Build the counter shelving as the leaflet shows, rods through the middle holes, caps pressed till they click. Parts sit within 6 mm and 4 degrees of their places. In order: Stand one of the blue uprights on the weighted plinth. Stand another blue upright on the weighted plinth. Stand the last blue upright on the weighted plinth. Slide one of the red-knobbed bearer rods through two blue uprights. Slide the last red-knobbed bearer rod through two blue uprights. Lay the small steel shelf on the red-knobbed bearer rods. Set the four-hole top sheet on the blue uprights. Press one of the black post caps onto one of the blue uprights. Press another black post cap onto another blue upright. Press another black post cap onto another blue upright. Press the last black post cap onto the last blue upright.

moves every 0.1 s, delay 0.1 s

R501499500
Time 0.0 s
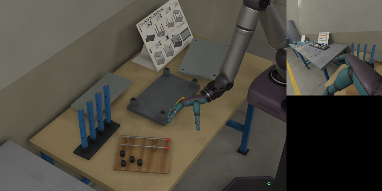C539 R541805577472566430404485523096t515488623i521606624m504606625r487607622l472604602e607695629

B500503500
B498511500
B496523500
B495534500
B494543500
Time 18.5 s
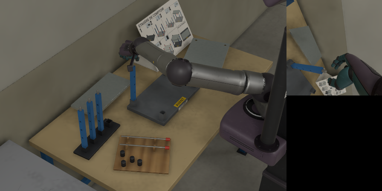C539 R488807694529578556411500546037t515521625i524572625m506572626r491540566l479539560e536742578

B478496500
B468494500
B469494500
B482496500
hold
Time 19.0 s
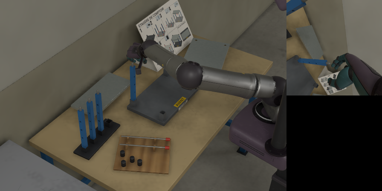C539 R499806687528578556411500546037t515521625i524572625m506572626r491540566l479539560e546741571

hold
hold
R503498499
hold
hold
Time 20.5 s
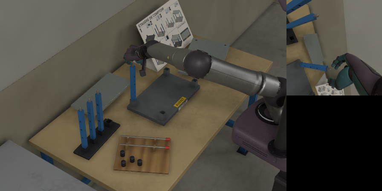C539 R492805681517578560403501526037t515521625i524572625m506572626r491540566l479539560e552728576

R463483464500462501500e541452562
R462487464500461501500e530473554
R461493465500460502500e517491544
R462504466500460502500e504506537
R463513467500461502500e494518532
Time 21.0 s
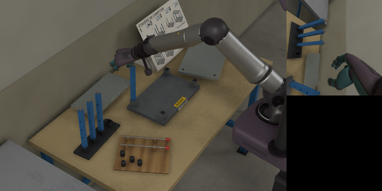C539 R476801667485578561403501475037t515521625i524572625m506572626r491540566l479539560e566710597

R465519468500461501500
R466522469499462500500
R469522472499464500500
R473521475499468500500
R480516481500475500500
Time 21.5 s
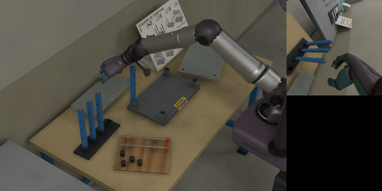C539 R459807654456578545429500429036t515521625i524572625m506572626r491540566l479539560e561720607

R486512486500483500500
R493506492500490500500
R498503496
hold
hold
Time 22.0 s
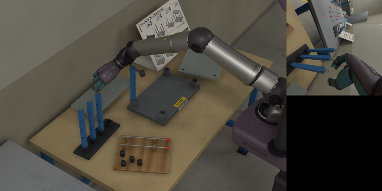C539 R452812648447578533449501414037t515521625i524572625m506572626r491540566l479539560e557730611

hold
hold
R501504500
R500509501499500501500
R498518501
R497524502
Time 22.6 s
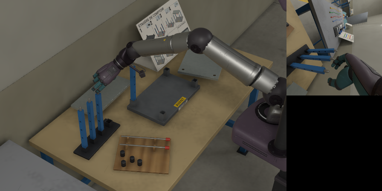C539 R452814648446578532449500414037t515521625i524572625m506572626r491540566l479539560e556732612

R498528501
R499528501
R501523500
R501516500
R502509500
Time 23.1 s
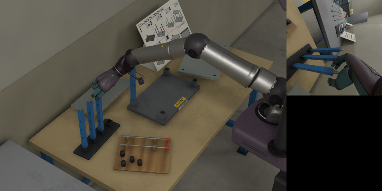C539 R451825648446578532449500414037t515521625i524572625m506572626r491540566l479539560e554739614

hold
hold
hold
hold
Rt500510501i498496501m497495501
Rt502519497i498491498m498491497
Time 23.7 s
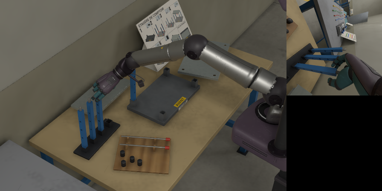C539 R451827648446578532449500414036t515521625i524572626m506572626r491540566l479539560e554739615

Rt503522494i499490498m499491497
Rt503522493i500491498m500491497
Rt503521491i500491497m500491496
Rt502522490
Rt501521490
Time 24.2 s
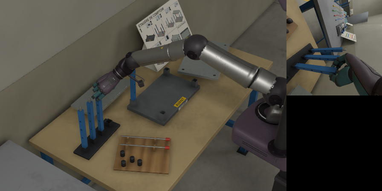C539 R451827648446578532449500414015t518537623i523567625m504566624r491540566l479539560e554739615

hold
Ri499489497
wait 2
R501495500
R501491500
R501483500
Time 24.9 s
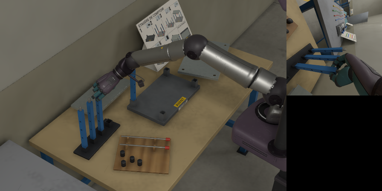C539 R451826648446578532449500414014t518538622i523567625m504566624r491540566l479539560e554739615

R502476500
R502469500
R503465501
R506465507500502500500
R510468515500505500500
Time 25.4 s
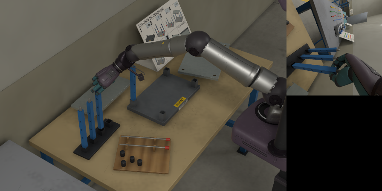C539 R451815649446578532449500414014t518538622i523567625m504566624r491540566l479539560e556733612

R516476529500510500500e511484506
R522484541500514500500
R527490552500518500500
R530494559500520500500
R532496563500522500500
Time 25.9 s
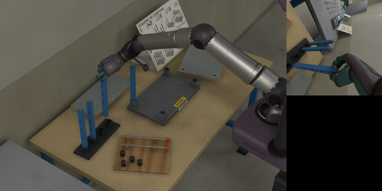C539 R459809666453578542433500426014t518538622i523567625m504566624r491540566l479539560e560727615

R533498564500523500500
R533497565500523500500
R534497565500523500500
R534497565500523500500
R534498565500523500500
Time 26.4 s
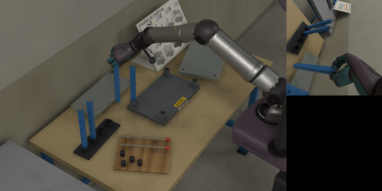C539 R471808690467578553415499448014t518538622i523567625m504566624r491540566l479539560e563726620

R536498564501522500500
R538498562501522500500
R542498558500523500500e505507514
R546497556500523500500e506505513
R550497553500523500500
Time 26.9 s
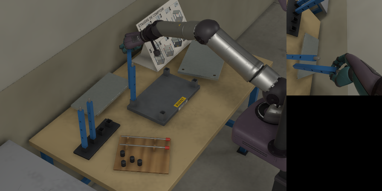C539 R489808718488579561402500481014t518538622i523567625m504566624r491540566l479539560e565729626

R552497552500522500500
R553498551501523499500
R553498551501523499500
R553498551501523500500
R553498551500522500500
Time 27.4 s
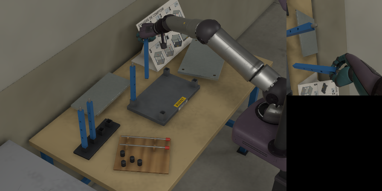C539 R508807737506578562400500509014t518538622i523567625m504566624r491540566l479539560e566732629

R553498550500522500500
R551498548500522500500
R545501543501519500500
R537504535501516500500
R527507524501511500500
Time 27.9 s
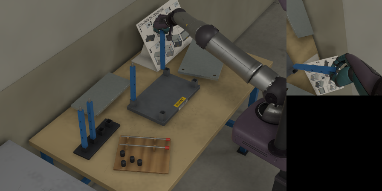C539 R529808756524579557407501538014t518538622i523567625m504566624r491540566l479539560e566741636

R517509514500507500500
R509508507
R504506503
R502504500
hold
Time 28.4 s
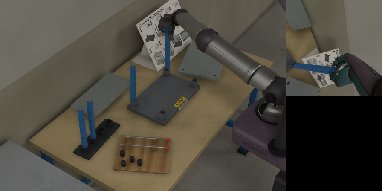C539 R534811762528579555411501545014t518538622i523567625m504566624r491540566l479539560e568748640

hold
hold
hold
hold
hold
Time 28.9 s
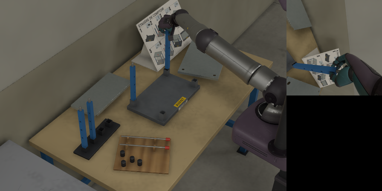C539 R534812762528579555411501545014t518538622i523567625m504566624r491540566l479539560e567749640

R501498498
hold
hold
hold
hold
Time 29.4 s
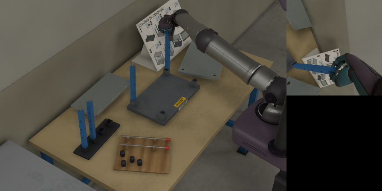C539 R534812761528579555411501545014t518538622i523567625m504566624r491540566l479539560e567748640

R501499499
R500500500
R500502500501500501500
R500504500
R501505499
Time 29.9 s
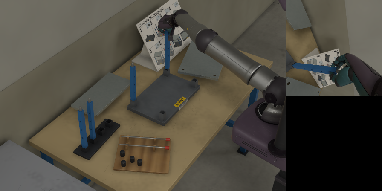C539 R534812762528578555411500545014t518538622i523567625m504566624r491540566l479539560e567749640

R501506499
R501506499
R501507499
R501507499e502503503
R502507499
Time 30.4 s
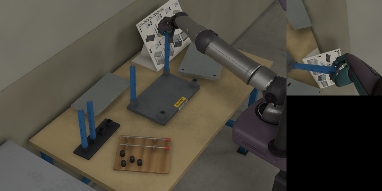C539 R534815762528578555411500545014t518538622i523567625m504566624r491540566l479539560e567750640

R502506499
R502506499
R502507499
R502507499
R502506499
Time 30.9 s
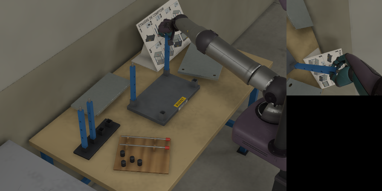C539 R534818762528578555411500545014t518538622i523567625m504566624r491540566l479539560e568751641

R502506499
R502506499
R502506499
R501506499
R501506499
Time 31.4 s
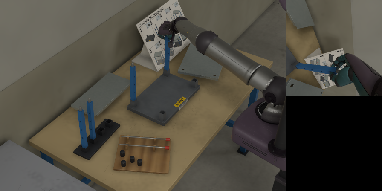C539 R535821762528578555411499545014t518538622i523567625m504566624r491540566l479539560e568752641

R501506499
R502505499
R502503499
hold
R501501499
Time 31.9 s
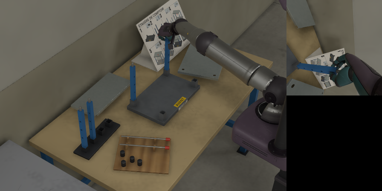C539 R535824762528578556411499545014t518538622i523567625m504566624r491540566l479539560e568753642

R501501499
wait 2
Rt500510496i500494499m500495498
R501500499t501500500i500499500m500499500
R501499499t500498500i500502500m500502500
Rt500497500i500504500m500504500
R501498499t499490501i500507500m500507500
R502496499t498487501i500506500m502506501
R502493499t498490501i500501500m502502501
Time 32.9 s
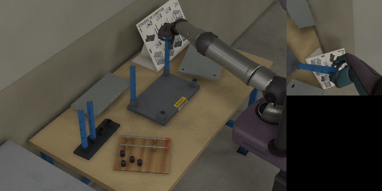C539 R535824762528578555411500545024t517532623i523572625m503571624r491540566l479539560e568754642

R501489499t499494501i500498500
R500480497t499497501m501499500
R499471494
R495465486500498500500
R489463477500495500500
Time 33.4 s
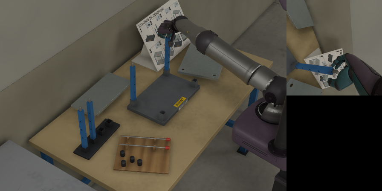C539 R534818761528578555411500545037t515521624i523573625m506573625r491540566l479539560e568750641

R481469463500491500500
R476477452500487500500e501451474
R471485442500484500500
R468491437500481500500
R466494434500480500500
